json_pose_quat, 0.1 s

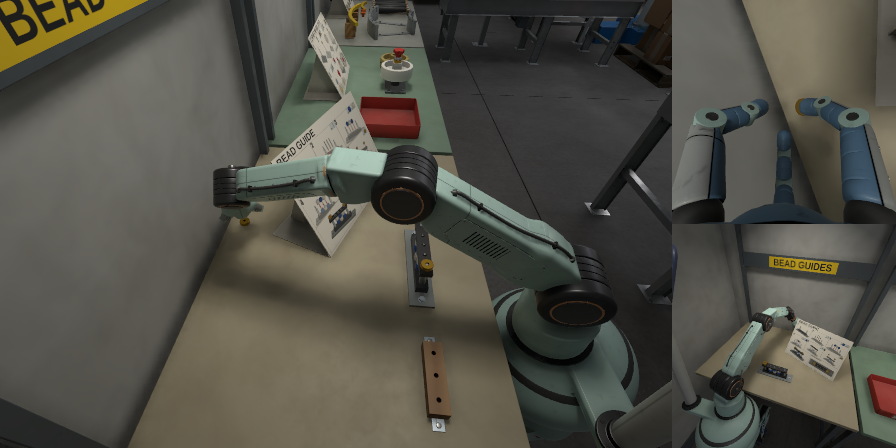R 677 -298 89, 25 -62 -75, -31 68 -67, 40, tips 0 -28 146, 25 13 146, -24 14 146. Base. Camera 381 372 703, 3 -70 -71, -100 -4 -1
{"arm": {"position": [0.677, -0.298, 0.089], "rotation": [0.060, -0.193, 0.914, -0.352], "gripper": 0.040, "thumb": [0.000, -0.028, 0.146], "index": [0.025, 0.013, 0.146], "middle": [-0.024, 0.014, 0.146]}, "base": [0.000, 0.000, 0.000]}

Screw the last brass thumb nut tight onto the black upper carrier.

{"arm": {"position": [0.670, -0.324, 0.074], "rotation": [0.062, -0.194, 0.913, -0.353], "thumb": [0.000, -0.029, 0.146]}}
